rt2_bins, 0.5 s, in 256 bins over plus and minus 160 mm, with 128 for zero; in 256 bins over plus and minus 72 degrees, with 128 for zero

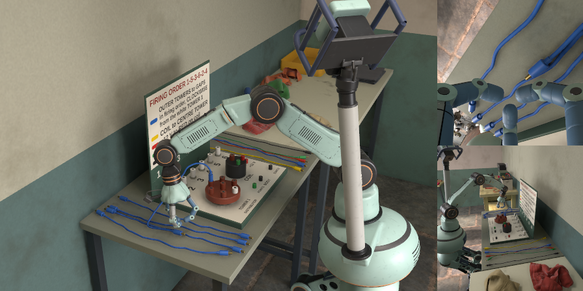R 428 332 67, -24 8 -97, 21 -97 -13, 16, tips 0 -17 131, 14 8 131, -14 8 130. Base. Camera -289 1432 1048, 41 -78 -47, -88 -47 0

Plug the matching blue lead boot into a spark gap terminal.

0 142 120 138 141 134 184 214 128 128 128 128 128 128 128 128 128 128 128 128
